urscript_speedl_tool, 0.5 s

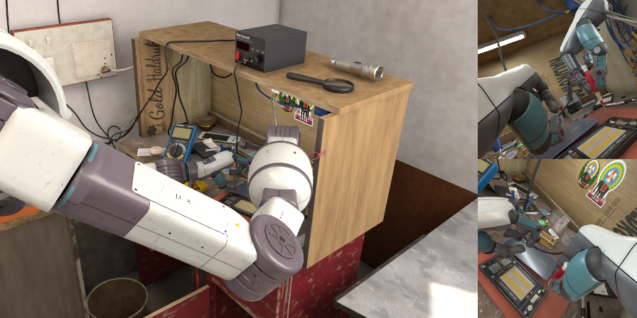R 114 736 1211, -9 99 7, 27 -4 96, 0, tips 21 44 153, 24 70 155, 9 56 79. L 44 765 1284, 73 65 21, -57 75 -34, 0, tips 24 -45 133, 27 -72 136, 9 -54 92. Base. Camera 1592, 1 47 88, 100 -3 0

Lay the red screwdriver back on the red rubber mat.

speedl(in_tool([-0.003, 0.003, 0.002, 0.00, 0.00, 0.00]), a=5) # right
rq_move(255) # right
set_thumb([0.000, 0.000, 0.000]) # right
set_index([0.000, 0.000, 0.000]) # right
set_middle([0.000, 0.000, 0.000]) # right
speedl(in_tool([0.000, 0.000, 0.000, 0.00, 0.00, 0.00]), a=5) # left
rq_move(255) # left
set_thumb([0.000, 0.000, 0.000]) # left
set_index([0.000, 0.000, 0.000]) # left
set_middle([0.000, 0.000, 0.000]) # left
set_base([0.000, 0.000, 0.000])
